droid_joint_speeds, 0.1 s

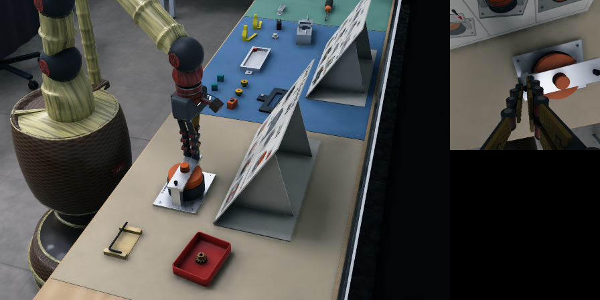R joints 12 12 24 83 0 62 167, 614 -126 91, 0 1 -100, 0 -100 -1, 6. Torso joints 22. Base. Camera 1268 -1044 933, -41 68 -60, 86 51 -2

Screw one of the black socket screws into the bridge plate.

[0.00, 0.00, 0.00, 0.00, 0.00, 0.00, 0.00, 0.84, 0.000, 0.000, 0.000, 0.00]
